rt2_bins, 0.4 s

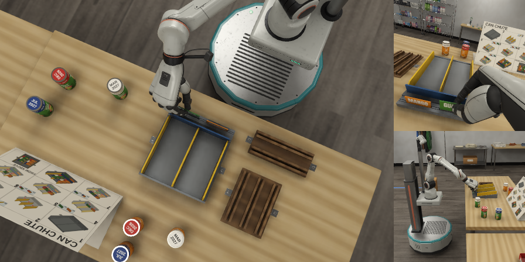R 596 -204 76, 8 38 -92, 99 -16 2, 0, tips 21 57 176, 23 76 178, 9 64 89, -14 60 79, -31 59 72. Base. Camera 824 -67 1220, -15 -6 -99, -40 91 1

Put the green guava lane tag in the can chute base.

0 127 129 124 129 114 131 255 128 128 128 128 128 128 128 128 128 128 128 128 128 128 128 128 128 128
